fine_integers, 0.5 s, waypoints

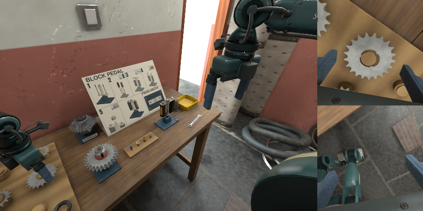R 335 -344 304, 0 0 -100, 0 -100 0, 110. L 515 225 65, 0 1 -100, -78 -62 -1, 104. Base. Camera 110 -37 509, 75 -34 -56, -41 -91 0
33493,-34450,30397,31415,-11,0,11000,51547,22525,6518,-28226,13569,-3,10392,0,0,0

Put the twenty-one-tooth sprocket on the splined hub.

33495,-34443,30400,31415,-9,-1,11000,51476,22646,4549,-29248,11363,-114,10392,-8,10,0
